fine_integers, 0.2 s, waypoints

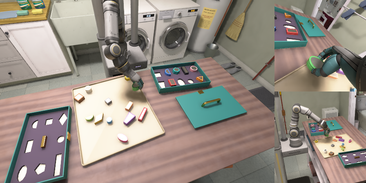R 426 23 940, -12 20 -97, 89 46 -1, 35, tips 13 15 105, 20 62 105, 6 62 105. Base. Camera 905 -142 1478, -61 21 -76, 31 95 2
42618,2256,94045,-15206,-25032,-1701,3473,1314,1492,10458,1967,6218,10525,552,6230,10542,0,0,0

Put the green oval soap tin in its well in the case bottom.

42857,12694,95045,-10791,-27059,-1211,2038,1411,2821,10247,1890,5540,10416,539,5562,10383,31,61,5
